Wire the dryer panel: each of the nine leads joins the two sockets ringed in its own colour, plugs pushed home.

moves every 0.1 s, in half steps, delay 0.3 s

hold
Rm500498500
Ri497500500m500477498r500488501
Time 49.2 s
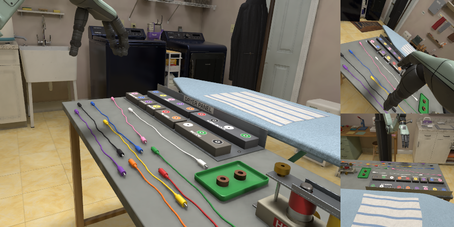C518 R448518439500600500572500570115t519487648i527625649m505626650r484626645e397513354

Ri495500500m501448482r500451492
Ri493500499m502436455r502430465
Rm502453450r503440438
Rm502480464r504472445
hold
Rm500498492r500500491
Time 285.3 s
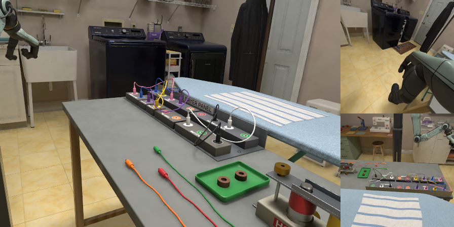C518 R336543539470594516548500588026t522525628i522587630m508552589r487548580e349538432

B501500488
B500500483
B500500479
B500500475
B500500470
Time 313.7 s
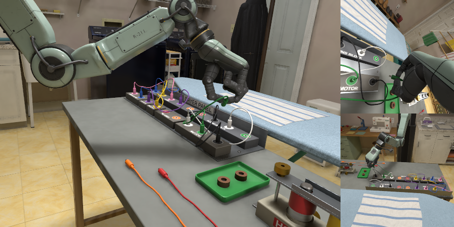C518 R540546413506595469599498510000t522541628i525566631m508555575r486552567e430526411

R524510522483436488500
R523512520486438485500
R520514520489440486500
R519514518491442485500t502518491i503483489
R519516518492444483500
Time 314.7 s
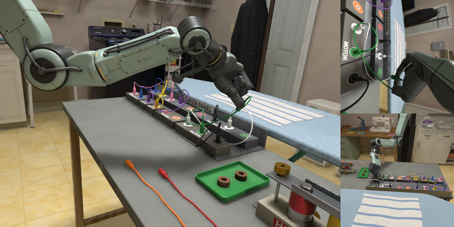C518 R556550425564575485526497596000t522542628i527566631m508555575r486552567e431527403

R517542512502456486500
R513542510501464489500
R509542508501474492500
R504536505501486494500
R501524502500494497500t503516492i502484491
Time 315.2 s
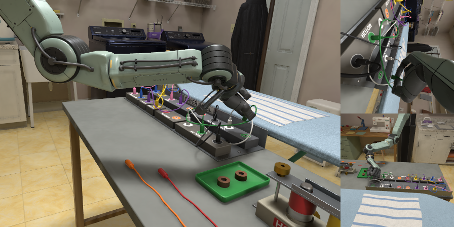C518 R562560431575564518479497598000t522542628i527566631m508555575r486552567e443518397

R500514500t502514493i501486492
Rt502509496i501490495r500500499
Ri502491495
hold
Rt501509496
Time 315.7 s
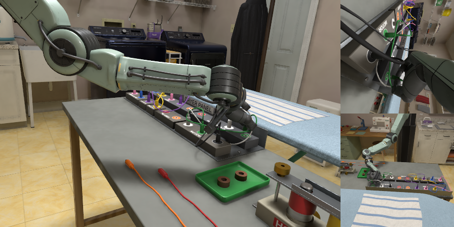C518 R563566432575561524472497596000t522542628i525566631m508555575r486552567e446515396

hold
hold
R501502502502500493500
R502502506505500484500
R502504509507502477500
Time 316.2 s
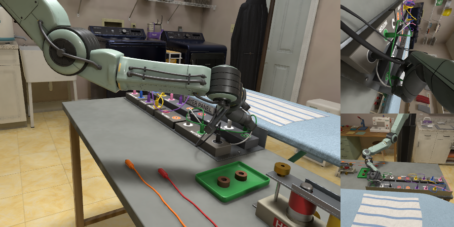C518 R563566432575561524472497596000t522541629i525566631m508555575r486552566e446515396

R502504509509502475500
R502504506507500479500t502510495i502489494m500499501r500500501
R502504503503500485500t501509496i501490495
R501508502
R500512503
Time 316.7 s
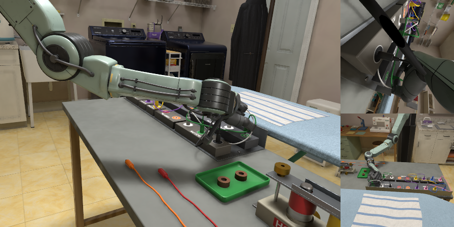C518 R564566434585547526472496596000t522541629i525566631m508555575r486552566e443519397

R500510503502500499500
R500512500
R499510498
R498510497t502511495i502489494
Rt502512494i502488493
